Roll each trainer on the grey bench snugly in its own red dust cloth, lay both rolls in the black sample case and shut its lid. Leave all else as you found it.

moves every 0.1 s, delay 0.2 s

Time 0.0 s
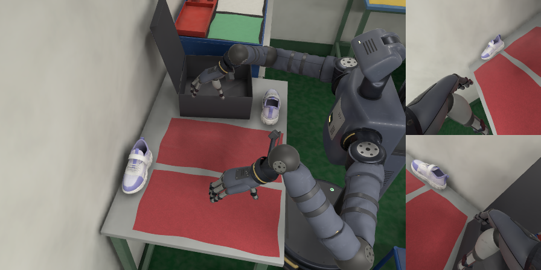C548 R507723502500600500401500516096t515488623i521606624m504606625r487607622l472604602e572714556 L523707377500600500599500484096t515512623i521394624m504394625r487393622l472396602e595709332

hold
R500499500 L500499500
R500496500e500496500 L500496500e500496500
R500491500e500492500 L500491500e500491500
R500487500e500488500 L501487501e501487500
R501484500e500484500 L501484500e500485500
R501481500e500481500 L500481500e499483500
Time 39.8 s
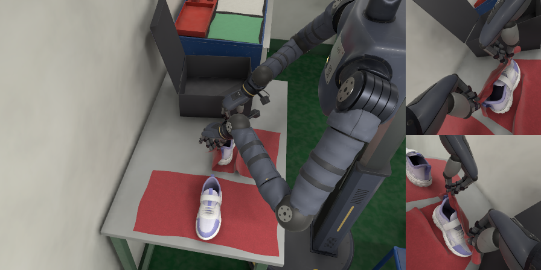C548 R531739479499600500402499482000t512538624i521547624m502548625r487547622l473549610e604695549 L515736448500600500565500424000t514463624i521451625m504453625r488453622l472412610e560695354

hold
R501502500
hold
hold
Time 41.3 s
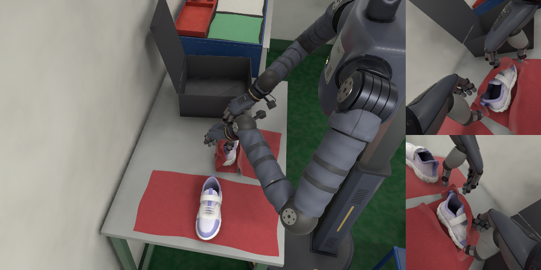C548 R537741478500600500402500482061t515508625i521584627m503583626r487584623l471588610e608696549 L520736446500600500565500424061t515492625i522416626m504416626r486413623l472409609e563696352

R522492495i500504499r500504499e509498504 L522493496
R521488496 L521489496
R517486498500498500500i500499500 L518489497
R511488501500496500500t500501500 L515492498500502500500
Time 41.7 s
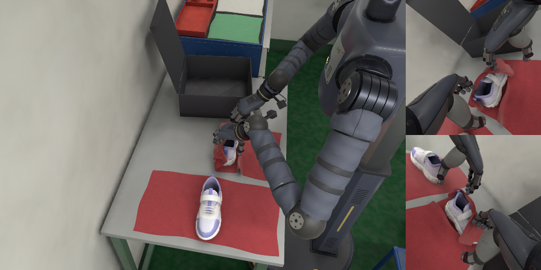C548 R546738477500600500402500482071t515504624i521590625m504589625r487590622l472592608e613695551 L529733445500600500565501424070t515496624i521411625m504411625r487410621l472409609e567696349

R504496506500492500500 L513503499500504500500
R499505509500489500500 L513515499500506500500
R502514510500486500500 L519524497500506500500
R509520509500485500500 L527528495500506500500
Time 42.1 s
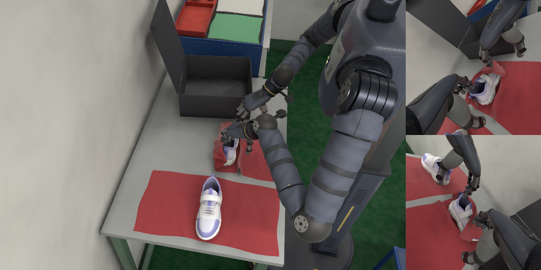C548 R549736478500600500404500471070t515504624i521589625m504589625r487590621l472592608e614691556 L535734444499600500561501421070t515496624i521411625m504411625r487410621l472409609e570695347

R523521506500486500500 L537526492500505500500
R535519502499488500500 L544521490500504500500
R543517499499489500500 L546518490500504500500
R544516498500490500500 L544517491500503500500
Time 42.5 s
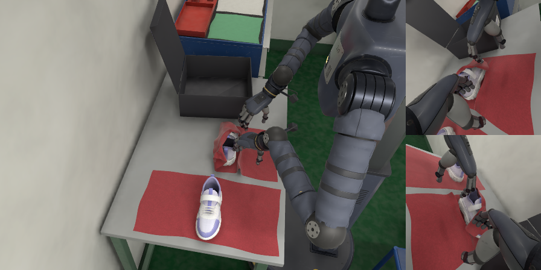C548 R557745481500600500412500452070t515504624i521589625m504589625r487590621l472592608e620685562 L550744441500600500555501416070t515496624i521411625m504411625r487410621l472409609e580694341

R537513498500491500500 L536514493500502500500e521495490
R528510498500493500500 L527511494500502500500e514495492
R515505499 L514506497e508498496
hold
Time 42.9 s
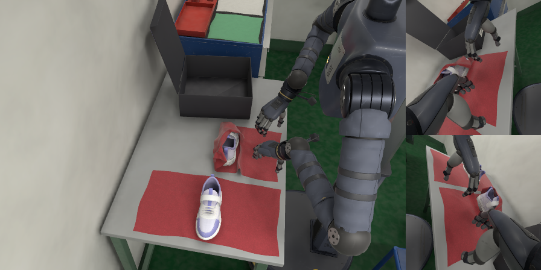C548 R574750480499600500419499441070t515504624i521589625m504589625r487590621l472592608e629681565 L566750437499600501551501414070t515496624i521411625m504411625r487410621l472409609e589692337

R500500500 L500500500
hold
hold
hold
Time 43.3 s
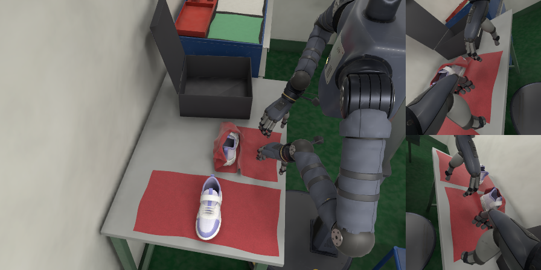C548 R575751480499600500420499441070t515504624i521589625m504589625r487590621l472592608e629681565 L567751437499600501551501414070t515496624i521411625m504411625r487410621l472409609e590692337

R498508501500501500500 L497505501500501500500
R496516503500502500500 L495511501500502500500
R496521503500503500500 L494515502500502500500
R497521502e499506495 L494516503500502500500
R499517500 L496516502500502500500
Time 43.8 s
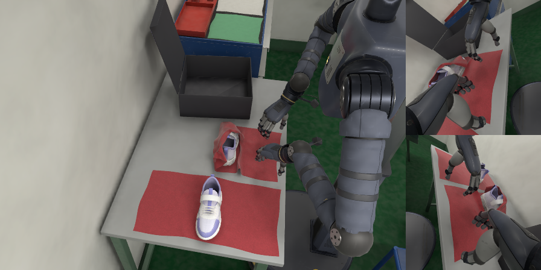C548 R574755481500600500418500442070t515504624i521589625m504589625r487590621l472592608e630683563 L566754437499600500549501413070t515496624i521411625m504411625r487410621l472409609e589693338

R500513500 L498514500
R500507500 L499512499
L500509499
L500505500
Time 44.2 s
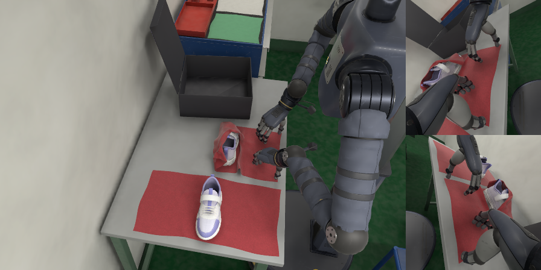C548 R573762481499600499418499443070t515504624i521589625m504589625r487590621l472592608e629685562 L564760438499600500547500412070t515496624i521411625m504411625r487410621l472409609e588694339

L500503500
Rt500501501
Lm501499501
Rt500506500i500494500m500496500r500496500l500494501 Lt500493501i500506501m501504501r501505500l500504501
R500503500t500504500m500495500r500495500l500493501 L500503500m500505500r501506500l500505501
R499502500t500504500i500493500m500495500r500495500l500494500 L500503501t500494500i500506500m500505500r500506500l500505500
